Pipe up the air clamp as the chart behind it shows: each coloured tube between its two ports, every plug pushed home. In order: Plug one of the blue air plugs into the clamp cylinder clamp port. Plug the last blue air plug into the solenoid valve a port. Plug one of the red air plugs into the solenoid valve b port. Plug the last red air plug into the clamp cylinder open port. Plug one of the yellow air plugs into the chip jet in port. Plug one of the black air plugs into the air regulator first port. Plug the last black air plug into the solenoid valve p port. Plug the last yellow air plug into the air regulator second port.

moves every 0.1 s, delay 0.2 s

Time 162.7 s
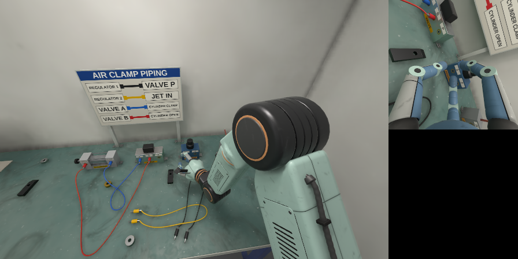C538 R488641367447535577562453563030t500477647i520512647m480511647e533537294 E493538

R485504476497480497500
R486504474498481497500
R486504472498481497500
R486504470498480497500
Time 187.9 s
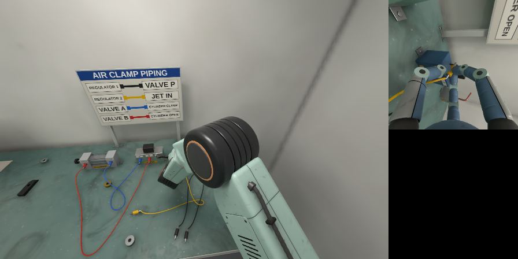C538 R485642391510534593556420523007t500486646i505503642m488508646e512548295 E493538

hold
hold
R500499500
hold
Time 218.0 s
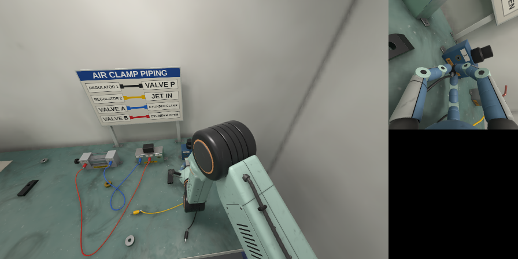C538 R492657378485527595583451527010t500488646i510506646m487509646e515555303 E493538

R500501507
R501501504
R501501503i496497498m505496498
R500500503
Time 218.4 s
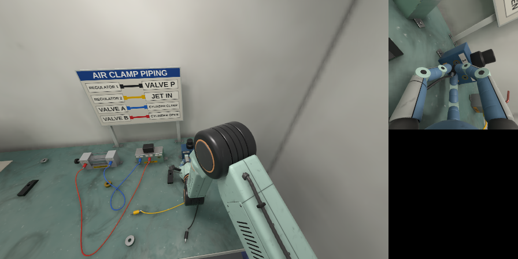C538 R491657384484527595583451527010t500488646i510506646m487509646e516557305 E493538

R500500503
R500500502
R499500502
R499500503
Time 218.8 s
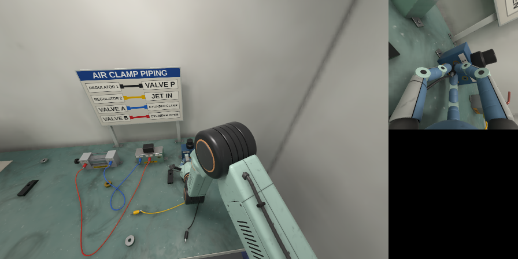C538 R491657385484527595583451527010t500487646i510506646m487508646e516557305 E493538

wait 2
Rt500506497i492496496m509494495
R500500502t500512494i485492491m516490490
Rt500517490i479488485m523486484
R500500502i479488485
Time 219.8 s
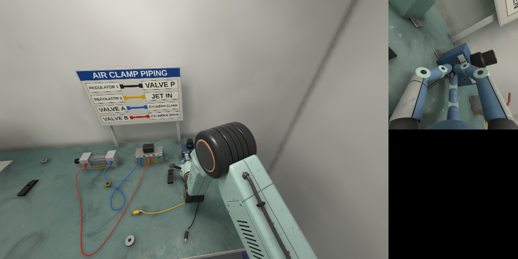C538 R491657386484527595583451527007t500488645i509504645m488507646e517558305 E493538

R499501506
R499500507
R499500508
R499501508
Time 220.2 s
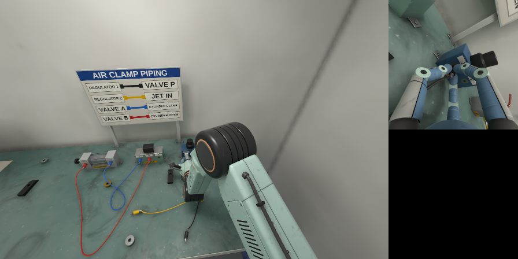C538 R491657388484527595583451527007t500488645i509504644m488507646e517558306 E493538

R499501508
hold
R499501507
hold
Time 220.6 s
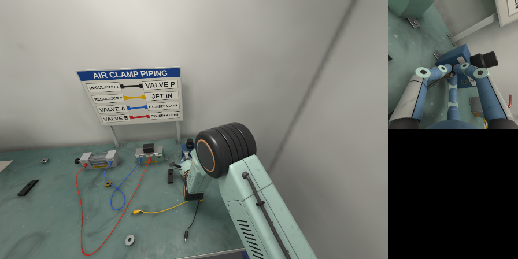C538 R491657389484527595583451527007t500488645i508504644m488507646e517558306 E493538

hold
R499501502t500509496i489494494m512493494
R500501500t500499500i499500500m501500500
Rt500498500i502501500m498501500
R500501500t500496500i503502500m497502500
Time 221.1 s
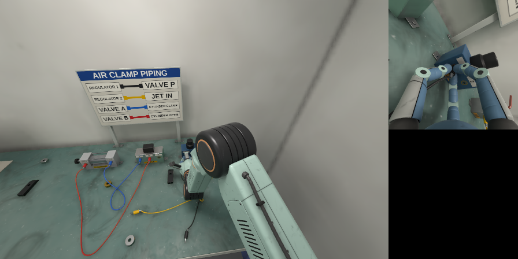C538 R491657389484527595583451527008t500488645i509504644m488507646e517558306 E493538

R500501497500501500500t500494500i506504500m495503500
R501501494t500493500i508505501m495503500
R502500492501502501500t500495500m497502500
R502500492501502501500t500503501i499500502m503498501
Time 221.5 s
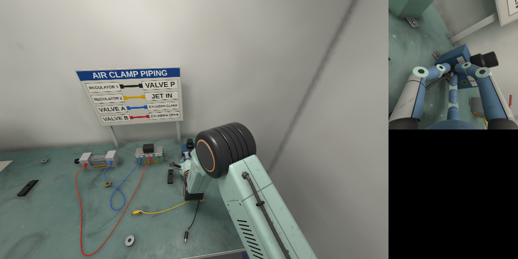C538 R491657388485527595583451527016t500484646i512506645m485509646e517558306 E493538

R501501492500502500500t500503501i498499501m503498500
R501501493500502500500t500503501i497499501m504498500
R501500496t500505500i495498500m505497500
Ri495498500
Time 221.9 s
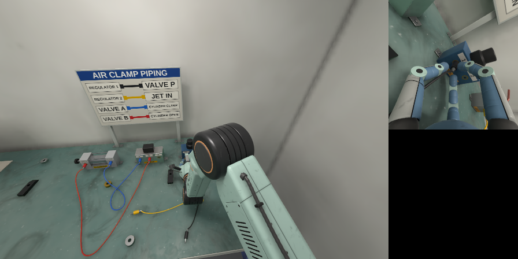C538 R492657385487526596584452524021t500482646i516509647m484510647e515558305 E493538

R500500501t500505500i495497500m504497500
Rt500505500i495497500m505497500
Rt500505500i495497500m505497500
R500499502t500506500i495497500m505497500
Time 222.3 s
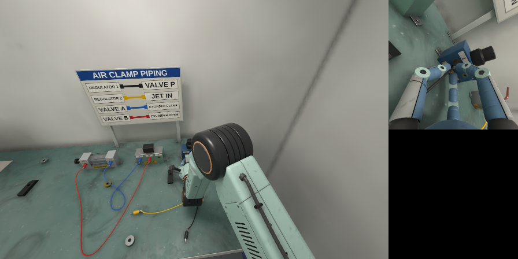C538 R492657384488526596584452524011t500486647i511507647m488507647e515558305 E493538

R500499504t500507499i499499499m505497499
R500500505t500503498i497498498m503498498
R500500507t500508496i490494495m510495495
R499500509t500513493i484491491m516491490
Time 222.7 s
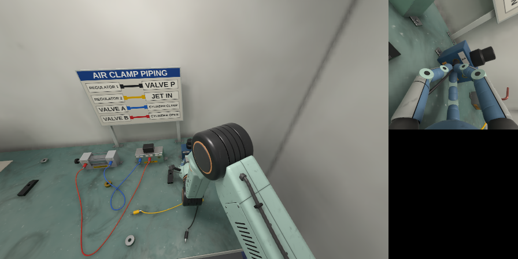C538 R492657384488526596584452524003t500490648i508505648m492504648e515558305 E493538

R499501512t500516492i481489488m519490488
R498501515
R498501518
R498502520
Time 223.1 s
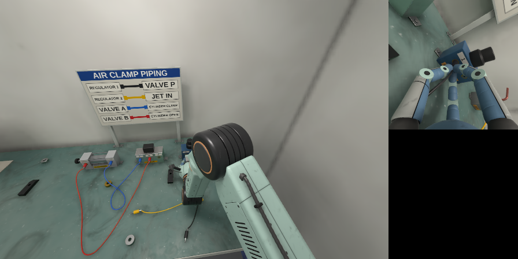C537 R492657385488526596584452523001t500491647i507504646m492503647e515558306 E493538

R497502521i482490489
Rt500515492i483491490
R498502518t500509495i490495494m513495492
R498502514t500496498i503502499m500503497
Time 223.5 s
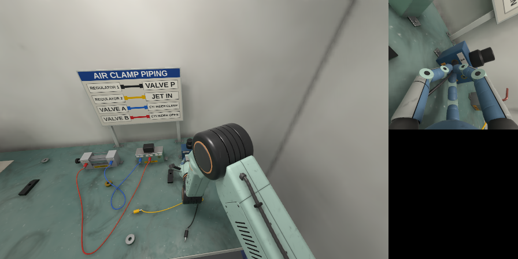C537 R492657387488526596584452523001t500490647i506503646m491503647e515558307 E493538

R499502511t500488499i512508501m490508499
R499502507t500488500i514509502m489509500
R500503500t500490501i517511506m490508502
R501501495t500496500i509506503m495504501
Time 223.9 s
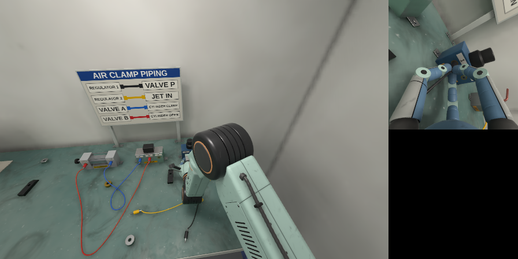C538 R492657386488525596584452523006t500485646i506503641m489505645e515558306 E493538

Rt500499500i502501501m499501501
Rt500501500
R500501500
hold
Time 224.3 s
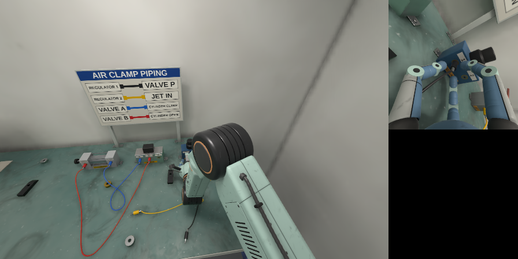C538 R492657385488526596584452523031t500477646i521512647m480512647e515558305 E493538

hold
hold
R501490493500499500500
R502480486500496500500
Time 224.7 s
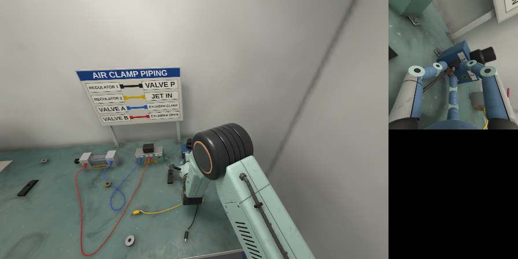C538 R492657385488526596584452523030t500477647i520512647m480512647e515558305 E493538

R503476481499491500500
R505479480499486500500
R505487482498483500500
R504496486498481499500
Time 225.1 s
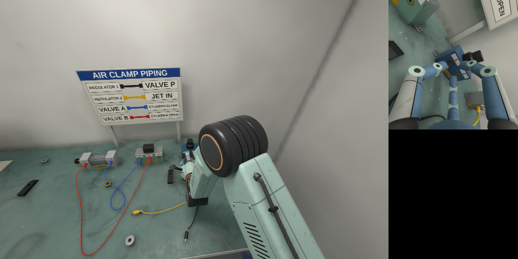C538 R493649378479527594582452532030t500477647i520512647m480512647e519551301 E493538

R503500488498481499500
R504500488498480499500
R504500488499480499500
R503500488499481499500
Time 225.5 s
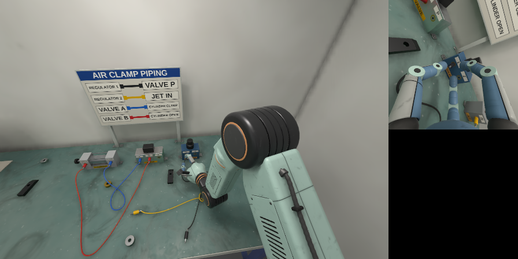C538 R493647371455530584569452554030t500477647i520511647m480512647e529545300 E493538

R503500489498481499500
R503500489498480499500
R503500489499480498500
R503500489499481498500
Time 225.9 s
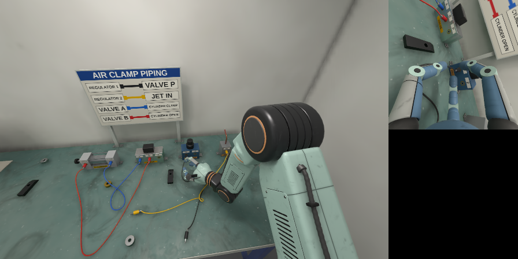C538 R494647366433532567550453573030t500477647i520511647m480512647e539543302 E493538

R503500488499481498500
R502500488499480498500
R502500489499480498500
R503500489499481498500
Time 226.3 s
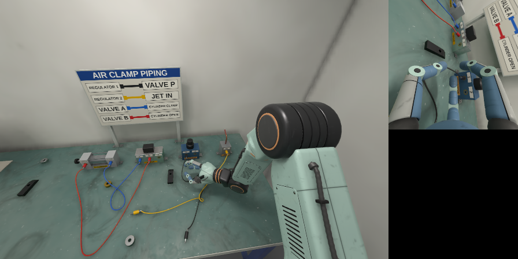C538 R495647360418535545526453584030t500477647i520511647m480512647e546543303 E493538

R502500488499481498500
R502500488499480498500
R502501489499481498500
R502500489500481498500
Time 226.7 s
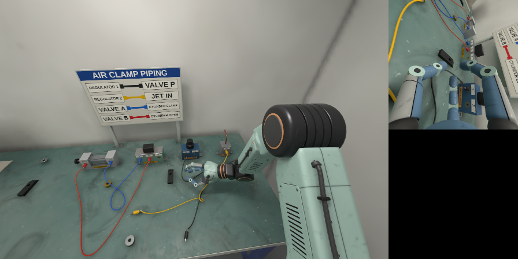C538 R495647354410538519499453589030t500477647i520511647m480512647e550544304 E493538

R501500488500481498500
R501500488500481498500
R501500488500481498500
R501500488501480498500
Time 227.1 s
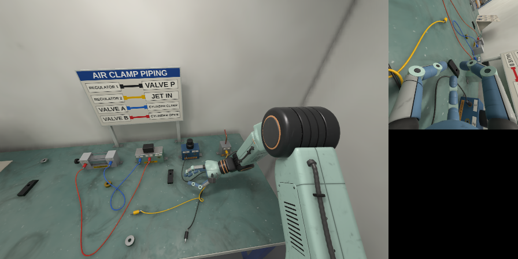C538 R496647348409541493473454585030t500477647i520511647m480512647e551547307 E493538

R500500489501481498500
R500500489501481498500
R500499488501481498500
R501500488501482498500
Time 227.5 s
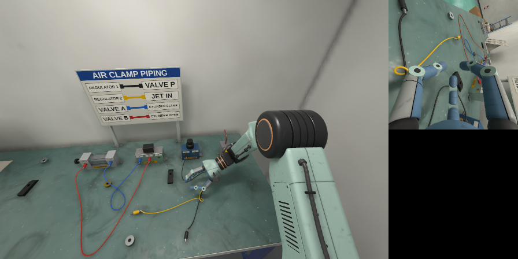C538 R497648342416544468448455572030t500477647i520511647m480512647e550551309 E493538

R501500488501481498500
R500500488501481499500
R500500488501482499500
R500500488501481498500
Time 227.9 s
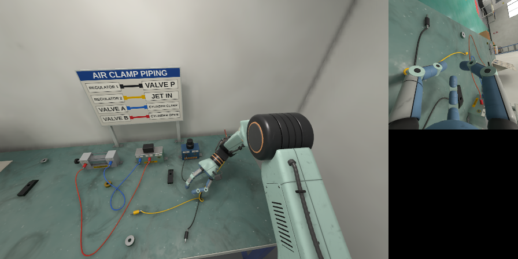C538 R498647336430548446428455554030t500477647i520511647m480512647e546554311 E493538

R500500488502481498500
R499500488502481499500
R500500487501481499500
R500500487501481499500
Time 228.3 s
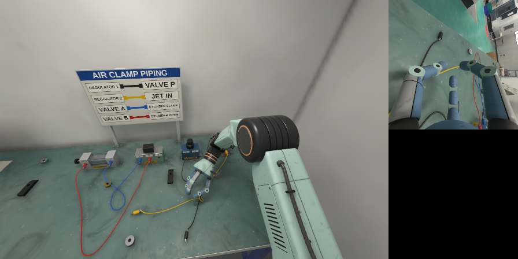C538 R498648330449550430415456530030t500477647i520511647m480512647e541556312 E493538

R499502486502482499500
R499506482502482499500
R498514475502483499500
R496521471502486500500
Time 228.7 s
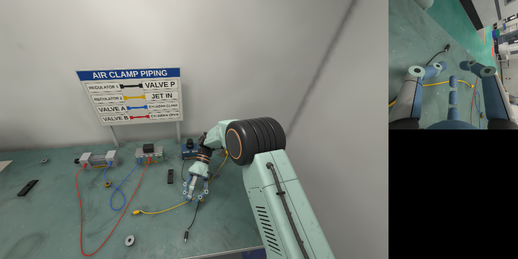C538 R499648324471553420410457505030t500477647i520511647m480512647e534557312 E493538

R496520477501491500500
R498516484
R499509492
R499504496
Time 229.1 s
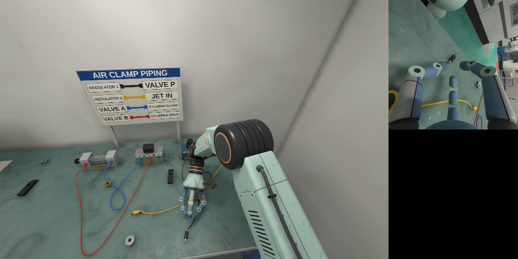C538 R498656313486554417410458487030t500477647i520511647m480512647e527558310 E493538

hold
hold
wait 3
R498500492500499500500t500501500i499499500m501499500
R496501484
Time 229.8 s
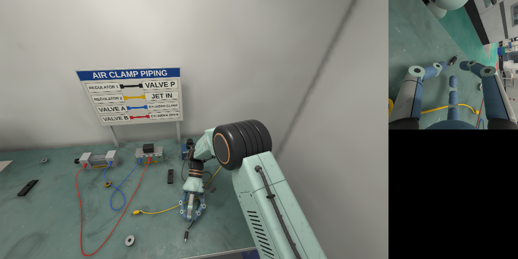C538 R498658312486554417410458487030t500477647i520511647m480512647e527559310 E493538

R494502479
R493503478
R495506483500499500500
R497509489
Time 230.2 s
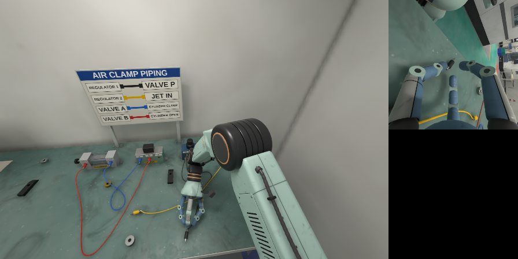C538 R496659306487554417410458487028t500478647i519511647m481511647e525556308 E493538

R498511494
R499510497
R500508499
R500505500
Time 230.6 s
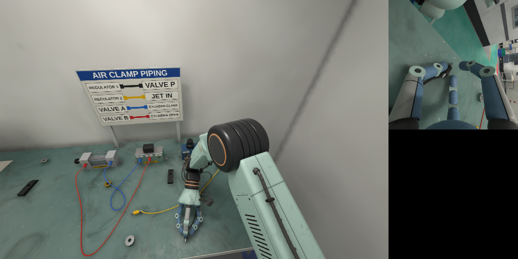C538 R494662300487554417411458486027t500478646i519511647m481511647e523557308 E493538

hold
hold
Rt500503501i495498500m504496500
hold
Rt500504501i495498500m504497500
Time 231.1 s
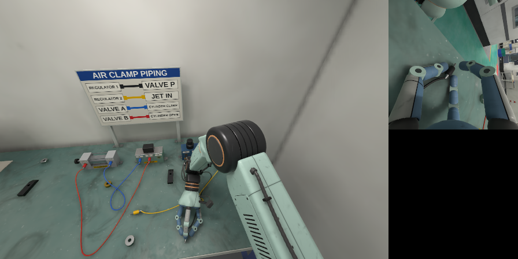C538 R494664300487554417410458486026t500480646i519511647m482511647e523558309 E493538

R500501500t500504501i495497500m504497500
R500501500t500502499i496498498m504498498
R500502500t500504497i493496496m508495495
Rt500505497i494496496m508494495
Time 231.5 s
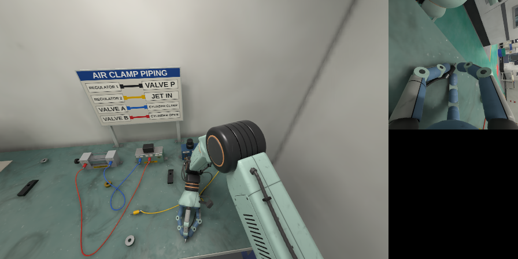C538 R494664300487554417410458486016t500485647i514508647m486508647e523558309 E493538

Rt500504498m505494497
Rm504493497
hold
hold
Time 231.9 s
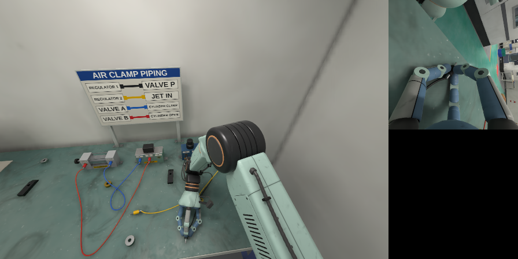C538 R494665300487554417410458486008t500486646i507504643m489509646e523559309 E493538

hold
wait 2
R499498500
R499495500
R500492500i501501501m502493498
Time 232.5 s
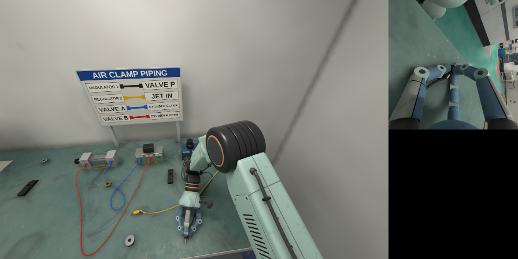C538 R494665300487554417410458486008t500486646i506504643m489509646e523559309 E493538

R500490500t500502499i504502502m500495499
R500487500
R500485500m500496499
R500486500
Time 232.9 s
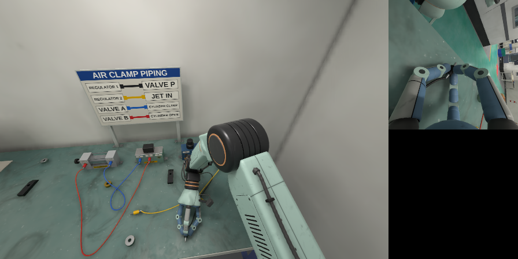C538 R494661300487554417411458486010t500485646i508505644m488508646e523556307 E493538

R500488500
hold
R500498500
hold
